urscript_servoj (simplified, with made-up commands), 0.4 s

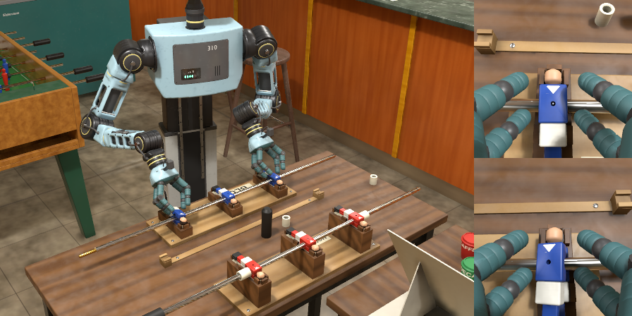R joints -5 31 -14 122 22 -61 101, 499 -200 935, 68 21 -71, 29 -96 -1, 39, tips 19 -28 131, 19 28 131, -19 27 131, -19 -27 131. L joints -19 16 -34 134 -34 -83 141, 387 161 931, 66 21 -72, 31 -95 0, 40, tips 19 28 131, 19 -28 131, -19 -28 131, -19 27 131. Torso joints 785. Base. Camera 1984 -539 1922, -83 30 -48, 34 94 0
right: servoj([-0.0911, 0.5352, -0.2363, 2.1219, 0.3753, -1.0699, 1.7708])
right: rq_move(165)
right: set_thumb([0.019, -0.028, 0.131])
right: set_index([0.019, 0.028, 0.131])
right: set_middle([-0.019, 0.027, 0.131])
right: set_ring([-0.019, -0.027, 0.131])
left: servoj([-0.3301, 0.2728, -0.5961, 2.3461, -0.5889, -1.4459, 2.4690])
left: rq_move(164)
left: set_thumb([0.019, 0.028, 0.131])
left: set_index([0.019, -0.028, 0.131])
left: set_middle([-0.019, -0.028, 0.131])
left: set_ring([-0.019, 0.027, 0.131])
set_torso([0.785])
set_base([0.000, 0.000, 0.0000])

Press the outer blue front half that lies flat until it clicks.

right: servoj([-0.0533, 0.5715, -0.1848, 2.1136, 0.4642, -1.1001, 1.7378])
right: rq_move(166)
right: set_middle([-0.019, 0.028, 0.131])
right: set_ring([-0.019, -0.028, 0.131])
left: servoj([-0.3533, 0.3056, -0.5216, 2.4350, -0.5202, -1.4729, 2.4107])
left: rq_move(165)
left: set_index([0.019, -0.027, 0.131])
set_base([0.000, 0.000, 0.0002])
